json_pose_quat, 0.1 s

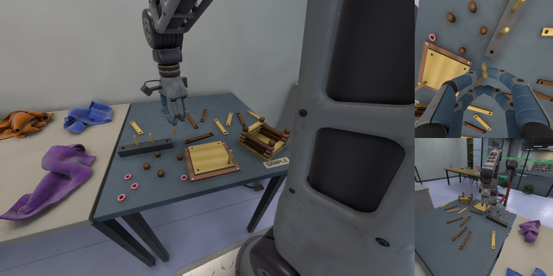R 767 116 118, 0 0 -100, 92 38 0, 4, tips 18 -8 146, 18 13 146, -18 6 145, -18 -6 145. Base. Head -20 39. Camera 330 161 375, 73 -27 -63, -34 -94 0
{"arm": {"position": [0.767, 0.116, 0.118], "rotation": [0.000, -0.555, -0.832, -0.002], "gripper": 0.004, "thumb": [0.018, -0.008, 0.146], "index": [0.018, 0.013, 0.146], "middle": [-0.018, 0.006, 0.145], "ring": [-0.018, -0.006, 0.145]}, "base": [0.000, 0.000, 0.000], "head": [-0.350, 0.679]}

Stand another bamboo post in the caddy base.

{"arm": {"position": [0.751, 0.070, 0.118], "rotation": [0.000, -0.556, -0.832, 0.000], "gripper": 0.000, "thumb": [0.018, 0.002, 0.142], "index": [0.018, -0.002, 0.139], "middle": [-0.018, -0.006, 0.139], "ring": [-0.018, 0.006, 0.139]}}
